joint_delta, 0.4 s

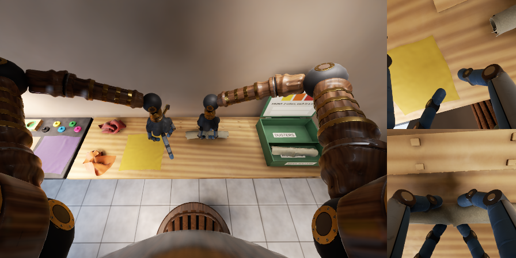R joints 28 86 -123 99 -101 58 34, 621 -88 57, 0 0 -100, -74 -67 0, 48, tips 0 -36 177, 34 -5 177, -4 31 176, -32 5 176. L joints 43 93 -121 119 -104 61 14, 550 175 129, 0 0 -100, 42 -91 0, 39, tips 0 30 179, 143 0 160, 0 -30 178, -145 0 159. Torso joints 461. Base. Head 0 56. Camera 110 1 873, 55 0 -83, 0 -100 0

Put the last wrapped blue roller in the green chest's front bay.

R528531515540528515491485t500516493i478505490m504481491r521495490 L500500500500500500500501i504500496m500500500r498500499 B500500500
